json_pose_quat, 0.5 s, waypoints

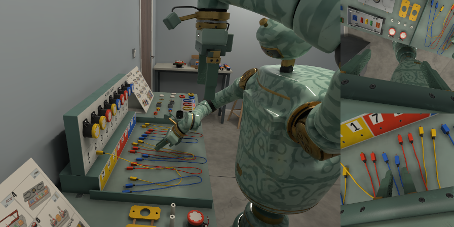R 470 -221 69, 70 -12 -71, -18 -98 0, 21. L 348 220 491, 0 0 -100, 0 -100 0, 110. Base. Camera 432 711 620, -1 -93 -38, -100 0 4
{"right": {"position": [0.470, -0.221, 0.069], "rotation": [0.033, 0.920, -0.083, 0.381], "gripper": 0.021}, "left": {"position": [0.348, 0.220, 0.491], "rotation": [0.001, 1.000, 0.002, 0.000], "gripper": 0.110}, "base": [0.000, 0.000, 0.000]}

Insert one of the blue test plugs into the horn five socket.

{"right": {"position": [0.527, -0.233, 0.017], "rotation": [0.046, 0.919, -0.101, 0.377]}}
